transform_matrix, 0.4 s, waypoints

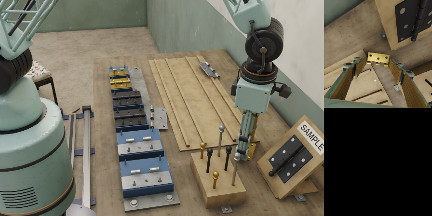R -184 -689 29, 7 -5 -100, -82 57 -9, 82. Base. Camera -881 -303 659, 82 -15 -56, -18 -98 1
matrix: -0.570 -0.819 0.072 -0.184 -0.822 0.568 -0.047 -0.689 -0.002 -0.086 -0.996 0.029; gripper: 0.082
base: 0.000 0.000 0.000

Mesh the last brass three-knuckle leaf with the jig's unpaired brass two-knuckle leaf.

matrix: -0.571 -0.818 0.069 -0.185 -0.821 0.569 -0.052 -0.690 0.003 -0.086 -0.996 0.023; gripper: 0.067
